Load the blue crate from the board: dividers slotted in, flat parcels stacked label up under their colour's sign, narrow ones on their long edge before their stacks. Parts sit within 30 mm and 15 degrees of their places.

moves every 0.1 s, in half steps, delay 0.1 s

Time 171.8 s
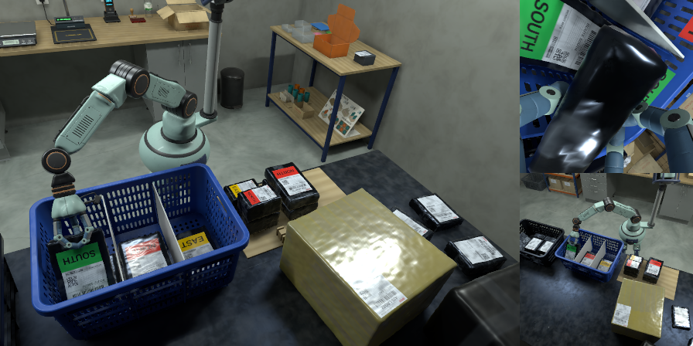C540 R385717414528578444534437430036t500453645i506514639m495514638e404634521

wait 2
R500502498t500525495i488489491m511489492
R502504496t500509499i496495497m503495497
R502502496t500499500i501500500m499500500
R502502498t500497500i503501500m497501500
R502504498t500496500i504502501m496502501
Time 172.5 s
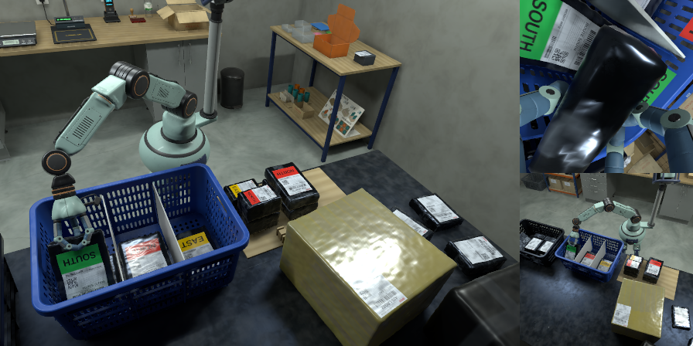C540 R386717413528578444534437430038t500451646i507515639m494515639e404635521

R502506496t500485500i528513506m471514506
R502504496t500470499i542517507m457517508
R502506496t500465497i547519506m453518506
R502506496t500477497i536514502m464513502
R502506494t500493499i521508499m479508499
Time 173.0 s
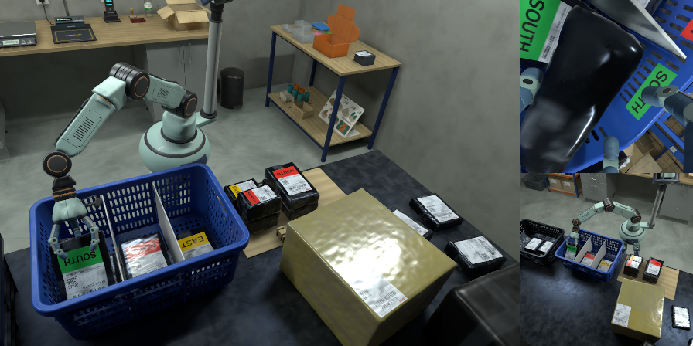C540 R386719412528578443534437430109t500419645i544530647m456530648e404636520

R502506494t500504502
R502506494t500506503i504501499m496502499
R502506494t500507503
R502510496t500507503m498500500
R498520506t500507503
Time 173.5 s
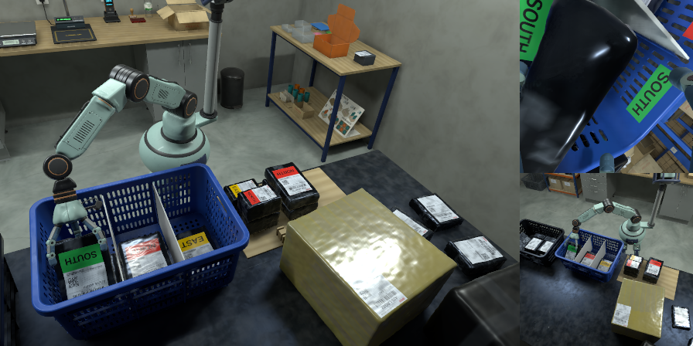C540 R387720411528578444534437430142t500413644i565538647m435538647e404637519

R492534518t500506503
R490542522t500505503
R490542518t500505502
R492544516
R494546516
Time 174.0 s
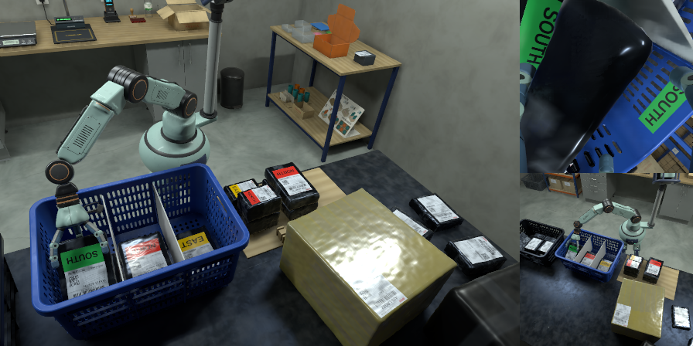C540 R384730416528578443534437430139t500419647i565538647m434538647e402639519

R494546516t500502501
R494544514502498500500
R494540512
R494536510500500500500t500501500
R496532506t500500499
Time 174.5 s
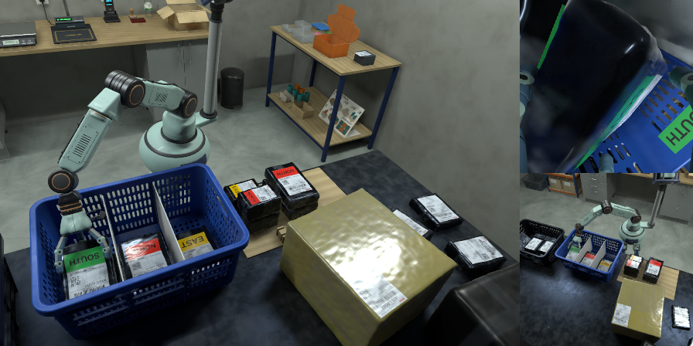C540 R383741419528578444534437430138t500421648i565538647m434538647e400642517

R498526504
R500516502
hold
Rt500503502
Rt500504502
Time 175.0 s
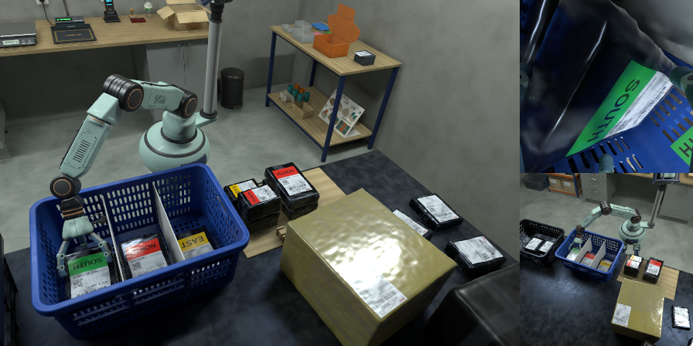C540 R382747420528578444534437430140t500418646i565538647m434538647e399645516

R500498500t500505503i502501500m499501500
R498498506
R496498510t500506502m499501500
R494498514
R494498514t500503501
R494494514
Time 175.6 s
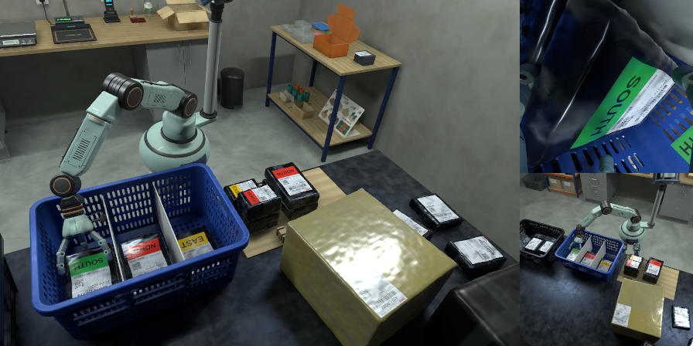C540 R381746422528578443534437430141t500421648i567539647m433539647e399643517

R494484514t500502501
R496460512t500499500
R496434508t500497498
R498410504t500496498
R500392500t500499499
